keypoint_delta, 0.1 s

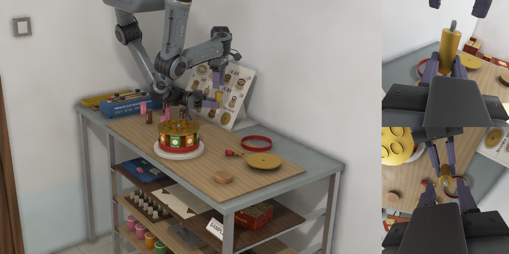R 121 664 2093, 0 100 0, 42 0 91, 42. L 121 754 2094, 91 1 -42, -42 1 -91, 27. Base. Camera 935, 0 38 92, 100 -1 0

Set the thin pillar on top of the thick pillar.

R501524499500500500500500500 L500500499511500525489500476 B500500500
